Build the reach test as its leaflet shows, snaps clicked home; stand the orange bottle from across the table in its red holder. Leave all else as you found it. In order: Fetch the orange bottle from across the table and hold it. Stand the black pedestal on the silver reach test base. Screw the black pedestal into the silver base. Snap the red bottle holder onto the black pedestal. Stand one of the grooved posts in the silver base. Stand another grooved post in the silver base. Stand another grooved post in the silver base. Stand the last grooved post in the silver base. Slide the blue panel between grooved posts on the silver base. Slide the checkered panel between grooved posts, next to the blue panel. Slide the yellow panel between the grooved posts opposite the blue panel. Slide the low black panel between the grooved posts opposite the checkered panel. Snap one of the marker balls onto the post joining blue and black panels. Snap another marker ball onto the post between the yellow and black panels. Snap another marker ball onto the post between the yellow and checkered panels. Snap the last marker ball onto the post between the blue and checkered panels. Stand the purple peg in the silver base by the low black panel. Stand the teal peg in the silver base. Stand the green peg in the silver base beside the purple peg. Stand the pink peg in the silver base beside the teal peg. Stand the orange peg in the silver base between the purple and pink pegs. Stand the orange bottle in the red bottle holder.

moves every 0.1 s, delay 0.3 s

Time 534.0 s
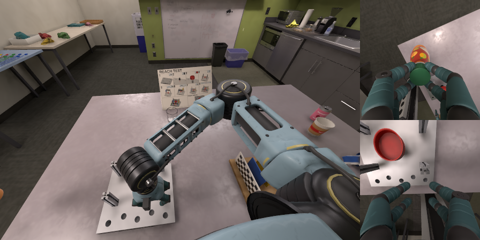C545 R478626277500600500599500510036t519474631i519526631m481526631r481474631e538560324 L346573274500600500528500596016t519516630i519484630m481487630r481512630e378545209

Li506536476m507528483r507471483 B495509496
Li506536476m507528483r507471483 B495508496
Li506536475m507528483r507471482 B496507497
Li506536475m507528483r507471482 B496506498
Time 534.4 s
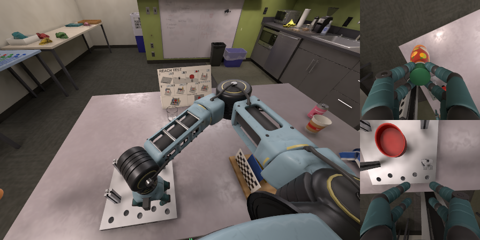C545 R478626277500600500599500510036t519474631i519526631m481526631r481474631e538560324 L347574274500600500528500596016t519516630i519484630m481487630r481512630e378545209

Li506536476m507528483r507471483 B497505498
Li506536476m507528483r507471483 B498504498
Li506536476m507528483r507471483
Li506536476m507528483r507471483 B499501499
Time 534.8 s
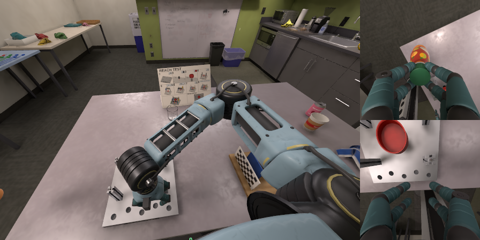C545 R478626278500600500599500510036t519474631i519526631m481526631r481474631e538560324 L347574274500600500528500596016t519516630i519484630m481487630r481512630e378545209

Li506536476m507528483r507471483
Li506536475m507528483r507471482 B499501499
Li506536476m507528483r507471483 B499502499
Li506536476m507528483r507471483 B498504499
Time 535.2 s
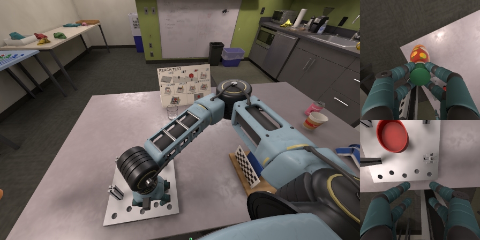C545 R478626277500600500599500510036t519474631i519526631m481526631r481474631e538560323 L347574274500600500528500596016t519516630i519484630m481487630r481512630e378545209

Li506536476m507528483r507471483 B497505498
Li506536476m507528483r507471483 B496506497
Li506536475m507528483r507471482 B496507497
Li506536475m507528483r507471482 B496508497
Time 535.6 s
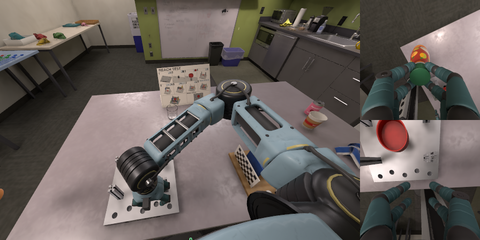C545 R478626277500600500599500510036t519474631i519526631m481526631r481474631e538560323 L346574274500600500528500596016t519516630i519484630m481487630r481512630e378545209

Li506536476m507528483r507471483 B495509496
Li506536476m507528483r507471483 B494509496
Li506536476m507528483r507471483 B494509496
Li506536476m507528483r507471483 B495509496
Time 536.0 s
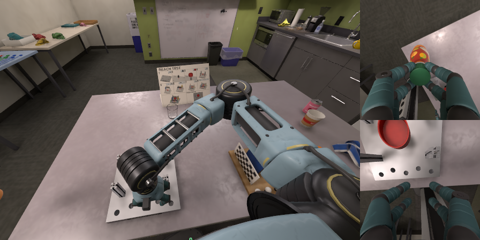C545 R478626277500600500599500510036t519474631i519526631m481526631r481474631e538560324 L346573274500600500528500596016t519516630i519484630m481487630r481512630e378545209

Li506536475m507528483r507471482 B495509496
Li506536475m507528483r507471482 B495509496
Li506536476m507528483r507471483 B495508496
Li506536476m507528483r507471483 B495508497
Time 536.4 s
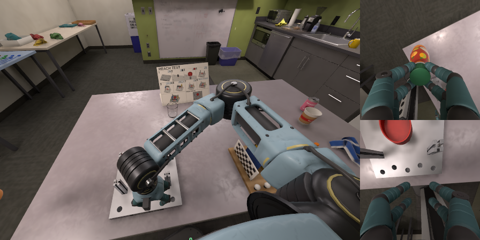C545 R478626278500600500599500510036t519474631i519526631m481526631r481474631e538560324 L346573274500600500528500596016t519516630i519484630m481487630r481512630e378545209

Li506536476m507528483r507471483 B496507497
Li506536476m507528483r507471483 B497506497
Li506536475m507528483r507471482 B497505498
Li506536476m507528483r507471483 B497504498
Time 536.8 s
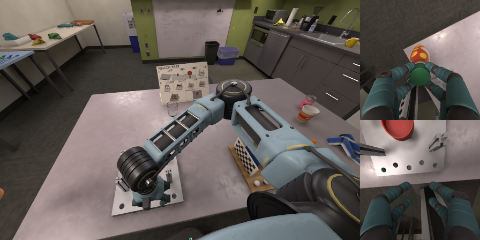C545 R478626277500600500599500510036t519474631i519526631m481526631r481474631e538560324 L347574274500600500528500596016t519516630i519484630m481487630r481512630e378545209

Li506536476m507528483r507471483
Li506536476m507528483r507471483
Li506536476m507528483r507471483
Li506536476m507528483r507471483
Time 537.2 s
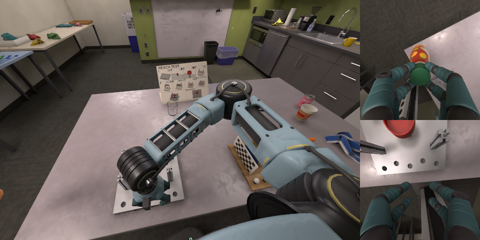C545 R478626278500600500599500510036t519474631i519526631m481526631r481474631e538560324 L347574274500600500528500596016t519516630i519484630m481487630r481512630e378545209

Li506536475m507528483r507471482
Li506536476m507528483r507471483
Li506536476m507528483r507471483
Li506536476m507528483r507471483
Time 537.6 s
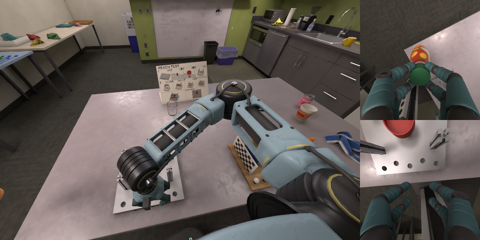C545 R478626277500600500599500510036t519474631i519526631m481526631r481474631e538560323 L346574274500600500528500596016t519516630i519484630m481487630r481512630e378545209

Li506536476m507528483r507471483
Li506536475m507528483r507471482
Li506536475m507528483r507471482
Li506536476m507528483r507471483
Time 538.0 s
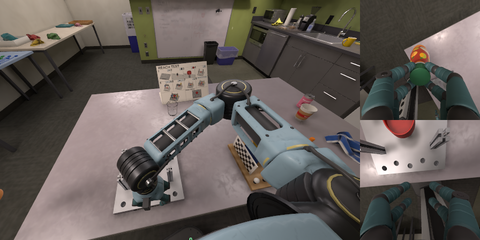C545 R478626277500600500599500510036t519474631i519526631m481526631r481474631e538560324 L346574274500600500528500596016t519516630i519484630m481487630r481512630e378545209

Li506536476m507528483r507471483
Li506536476m507528483r507471483
Li506536476m507528483r507471483
R502499500t500503500i500496500m500496500r500503500 Li506536476m507528483r507471483
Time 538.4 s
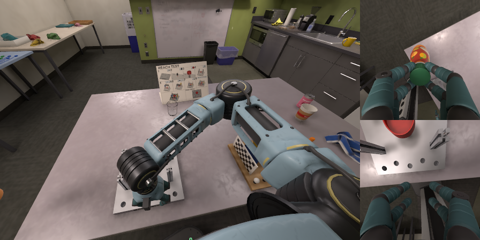C545 R478626277500600500599500510036t519474631i519526631m481526631r481474631e538560324 L346574274500600500528500596016t519516630i519484630m481487630r481512630e378545209

R504494503t500510500i500495500m500495500r500505500 Li506536475m507528483r507471482
R507487507t500507500i500495500m500495500 Li506536475m507528483r507471482
R515483517t500505500i500495500m500495500r500505500 Li506536476m507528483r507471483
R523482527t500503500i500495500m500495500r500505500 Li506536476m507528483r507471483
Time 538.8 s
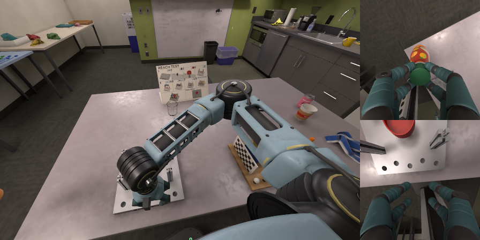C545 R478625278500600500599500510029t519478631i519523631m481524631r481476631e538560324 L346574274500600500528500596016t519516630i519484630m481487630r481512630e378545209

R533485539500499500500i500496500m500495500r500505500 Li506536476m507528483r507471483
R541489547t500503500i500495499m500495499r500504499 Li506536476m507528483r507471483
R547494551t500501500i500498500m500498500r500502500 Li506536476m507528483r507471483
R551498552500499500500 Li506536476m507528483r507471483
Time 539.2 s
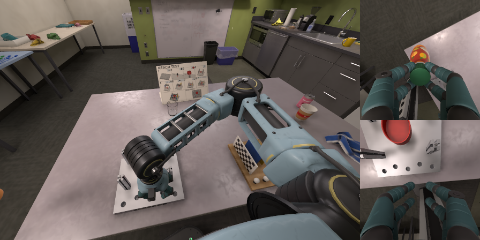C545 R482621283500600500599500510019t519483631i519518631m481519631r481481631e544558325 L347574274500600500528500596016t519516630i519484630m481487630r481512630e378545209

R554501551500498500500t500499500 Li506536475m507528483r507471482
R556503550 Li506536475m507528483r507471482
R559504548 Li506536476m507528483r507471483
R561505545501499499500 Li506536476m507528483r507471483
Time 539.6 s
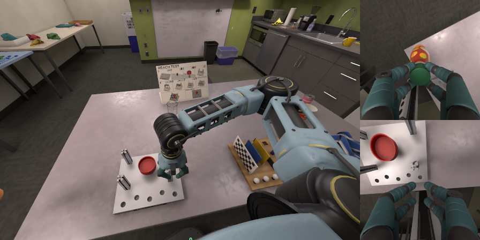C545 R497619301499600500599501512015t519484631i519516631m481516631r481484631e571557322 L346573274500600500528500596016t519516630i519484630m481487630r481512630e378545209

R563505542501499499500 Li506536476m507528483r507471483
R565505540 Li506536476m507528483r507471483
R566505537500499499500 Li506536476m507528483r507471483
R568505534500499499500 Li506536475m507528483r507471482
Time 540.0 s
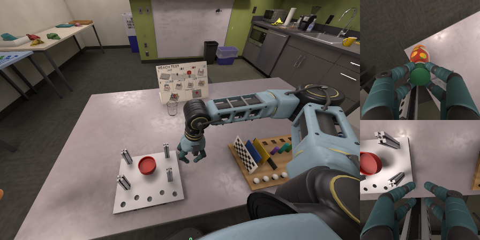C545 R514620315499600500599501513016t519484631i519516631m481516631r481484631e592558312 L346573274500600500528500596016t519516630i519484630m481487630r481512630e378545209

R570505531500498499500 Li506536475m507528483r507471482
R571505528 Li506536476m507528483r507471483
R572506525 Li506536476m507528483r507471483
R573506522501499499500 Li506536476m507528483r507471483
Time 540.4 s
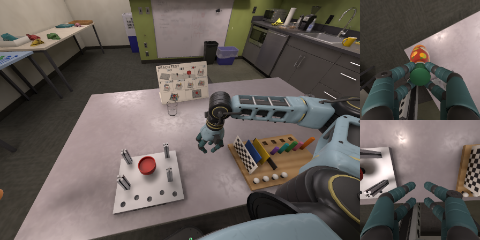C545 R532621325499600499599501514016t519484631i519516631m481516631r481484631e603559301 L346573274500600500528500596016t519516630i519484630m481487630r481512630e378545209

R574506519e520503458 Li506536476m507528483r507471483e500499503
R575507516501499499500e516504461 Li506536476m507528483r507471483
R575509513e513505463 Li506536476m507528483r507471483
R575511510500498499500e510503468 Li506536475m507528483r507471482
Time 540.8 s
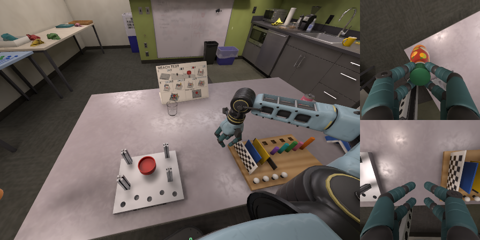C545 R556623334499600500599501516016t519484631i519516631m481516631r481484631e614559284 L346573274500600500528500596016t519516630i519484630m481487630r481512630e377545209

R573515506e508503470 Li506536475m507528483r507471482
R570519504 Li506536476m507528483r507471483
R558525501 Li506536476m507528483r507471483
R544530500 Li506536476m507528483r507471483
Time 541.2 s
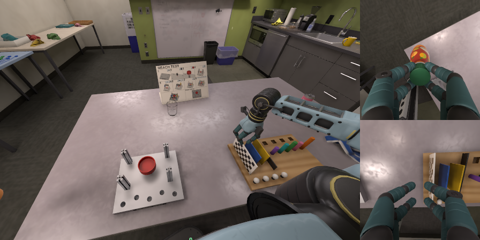C545 R575626338499600500599501517016t519484631i519516631m481516631r481484631e617560275 L346573274500600500528500596016t519516630i519484630m481487630r481512630e377545209

R528529499 Li506536476m507528483r507471483
R515525499 Li506536476m507528483r507471483
R507517499 Li506536476m507528483r507471483
R503511499 Li506536475m507528483r507471482
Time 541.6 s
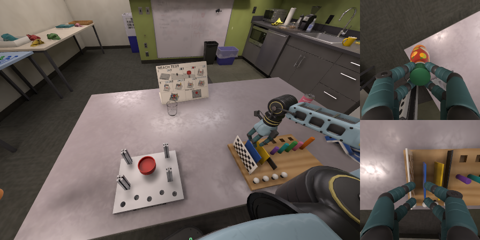C545 R592634339499600499598501518016t519484631i519516631m481516631r481484631e618561269 L346573274500600500528500596016t519516630i519484630m481487630r481512630e377545209

R501506499 Li506536475m507528483r507471482
Li506536476m507528483r507471483
Li506536476m507528483r507471483
Li506536476m507528483r507471483
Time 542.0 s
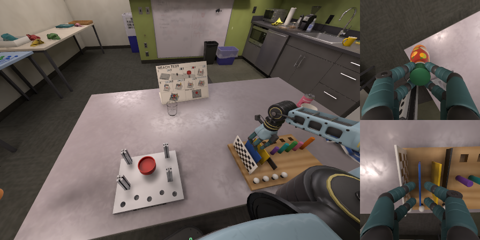C545 R595639339500600499598500518016t519484631i519516631m481516631r481484631e618560270 L346573274500600500528500596016t519516630i519484630m481487630r481512630e377545209

Li506536476m507528483r507471483
Li506536476m507528483r507471483
Li506536476m507528483r507471483
Li506536475m507528483r507471482
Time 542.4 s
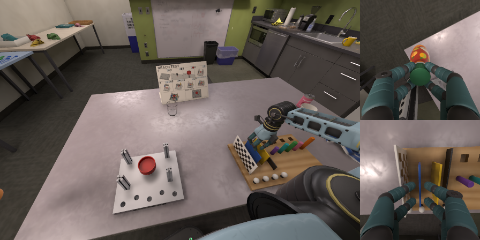C545 R595640339500600500598500518016t519484631i519516631m481516631r481484631e618560270 L346573274500600500528500596016t519516630i519484630m481487630r481512630e377545209

Li506536475m507528483r507471482
Li506536476m507528483r507471483
Li506536476m507528483r507471483
Li506536476m507528483r507471483
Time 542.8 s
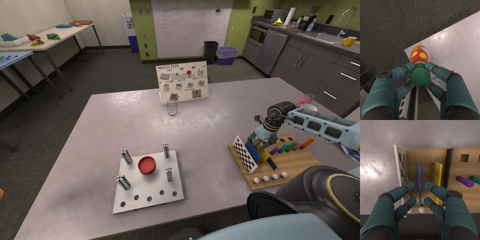C545 R595640339500600500598500518016t519484631i519516631m481516631r481484631e618560270 L346573274500600500528500596016t519516630i519484630m481487630r481512630e377545209

Li506536476m507528483r507471483
Li506536476m507528483r507471483
Li506536476m507528483r507471483
Li506536475m507528483r507471482
R500502499 Li506536475m507528483r507471482
R500507498501499501500 Li506536476m507528483r507471483
R501514498 Li506536476m507528483r507471483
R501519498 Li506536476m507528483r507471483
R501520498 Li506536476m507528483r507471483
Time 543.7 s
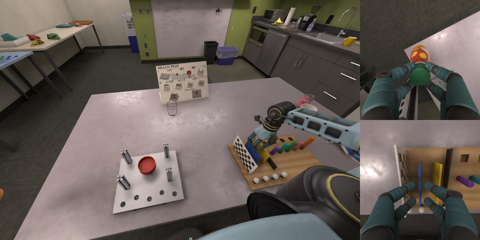C545 R595640339500600500598500518016t519484631i519516631m481516631r481484631e618560270 L346573274500600500528500596016t519516630i519484630m481487630r481512630e377545209

R501516499 Li506536476m507528483r507471483
R501512499 Li506536475m507528483r507471482
Li506536475m507528483r507471482
Li506536476m507528483r507471483
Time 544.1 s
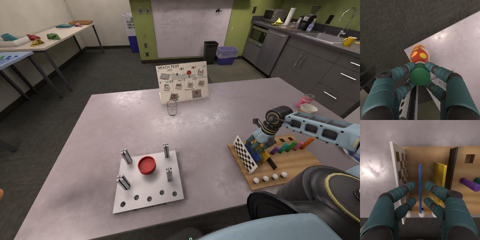C545 R595645339499600500598501518016t519484631i519516631m481516631r481484631e618560271 L346573274500600500528500596016t519516630i519484630m481487630r481512630e377545209

Li506536476m507528483r507471483
Li506536476m507528483r507471483
Li506536476m507528483r507471483
Li506536476m507528483r507471483
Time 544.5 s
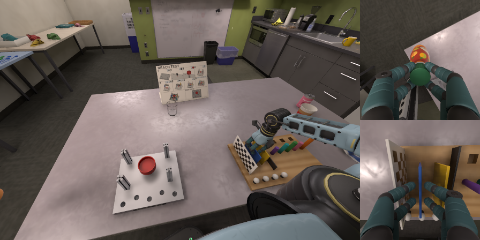C545 R595648339499600500598501518016t519484631i519516631m481516631r481484631e618560272 L346573274500600500528500596016t519516630i519484630m481487630r481512630e377545209

Rt500505500i500495500m500495500r500504500 Li506536476m507528483r507471483
Li506536475m507528483r507471482
Rt500505500i500495500m500495500r500505500 Li506536475m507528483r507471482
Rt500505500i500495500m500495500r500505500 Li506536476m507528483r507471483
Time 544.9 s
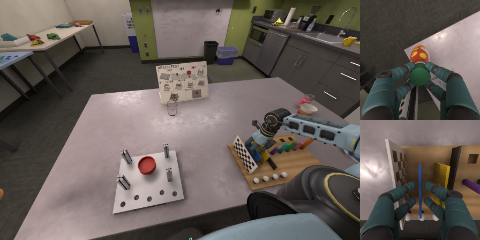C545 R595648339499600500598501518015t519484631i519516631m481516631r481484631e618560272 L346573274500600500528500596016t519516630i519484630m481487630r481512630e377545209

Rt500505500i500495500m500495500r500505500 Li506536476m507528483r507471483
Rt500505500i500495500m500495500r500505500 Li506536476m507528483r507471483
Rt500502499i500497499m500497499r500502499 Li506536476m507528483r507471483
Rt500507496i500488494m500488494r500511495 Li506536476m507528483r507471483
